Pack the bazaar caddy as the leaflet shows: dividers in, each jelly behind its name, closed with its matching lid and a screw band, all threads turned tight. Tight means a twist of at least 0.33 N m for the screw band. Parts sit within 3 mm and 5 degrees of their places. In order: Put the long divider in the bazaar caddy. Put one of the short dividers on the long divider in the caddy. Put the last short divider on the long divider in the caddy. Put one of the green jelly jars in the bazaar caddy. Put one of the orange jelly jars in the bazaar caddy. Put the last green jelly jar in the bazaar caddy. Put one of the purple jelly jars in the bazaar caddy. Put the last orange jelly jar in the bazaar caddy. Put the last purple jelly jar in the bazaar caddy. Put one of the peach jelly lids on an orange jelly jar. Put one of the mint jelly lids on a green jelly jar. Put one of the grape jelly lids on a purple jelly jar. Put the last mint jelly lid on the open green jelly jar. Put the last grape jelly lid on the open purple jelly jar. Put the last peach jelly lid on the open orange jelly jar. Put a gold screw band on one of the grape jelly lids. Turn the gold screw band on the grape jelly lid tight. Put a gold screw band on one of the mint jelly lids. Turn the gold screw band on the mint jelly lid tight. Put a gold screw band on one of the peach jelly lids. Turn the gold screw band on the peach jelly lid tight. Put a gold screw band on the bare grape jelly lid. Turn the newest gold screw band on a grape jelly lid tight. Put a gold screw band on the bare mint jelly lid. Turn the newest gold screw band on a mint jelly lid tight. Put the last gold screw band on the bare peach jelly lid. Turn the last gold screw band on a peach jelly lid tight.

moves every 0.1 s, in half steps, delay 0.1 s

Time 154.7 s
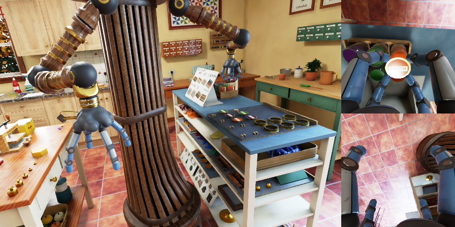C519 R428589407500600500574500568195t500390679i609500679m500609679r391500679e350525476 L626587699500600500588500452063t500541679i541500678m500458678r458500679e613502597

L495496498
hold
hold
hold
L497508499
L497518499e500502500
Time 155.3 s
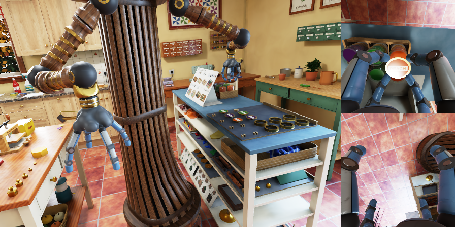C519 R428589407500600500574500568195t500390679i609500679m500609679r391500679e350525476 L626587698500600500588500452063t500541679i541500678m500458678r458500679e613502597

L498528501
L500536500
L498536501502502499500
L498532501
L499522498
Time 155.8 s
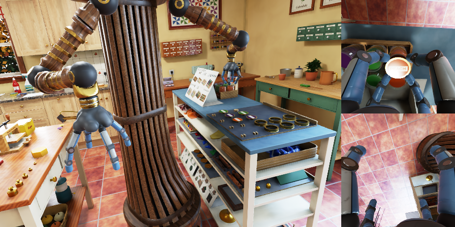C519 R428589407500600500574500568195t500390679i609500679m500609679r391500679e350525476 L626595698499600500588501452063t500541679i541500678m500458678r458500679e611505598

L497514499
L497508499
L497504499
L498502501
hold
